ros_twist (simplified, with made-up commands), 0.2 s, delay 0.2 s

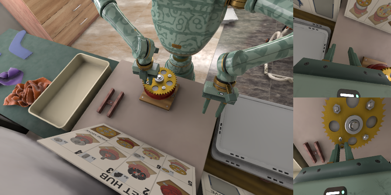R 485 -29 166, 1 1 -100, -13 99 1, 16. L 536 279 186, 43 4 -90, 8 -100 0, 40. Base. Camera 842 193 755, -41 -28 -87, -43 90 -9

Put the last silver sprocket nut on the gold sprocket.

right_twist: {linear: {x: -0.024, y: -0.008, z: -0.033}, angular: {x: -0.02, y: -0.01, z: 0.00}}
right_gripper: {position: 0.000}
left_twist: {linear: {x: 0.000, y: 0.000, z: 0.000}, angular: {x: 0.00, y: 0.00, z: 0.00}}
left_gripper: {position: 0.040}
cmd_vel: {linear: {x: 0.000, y: 0.000}, angular: {z: 0.00}}
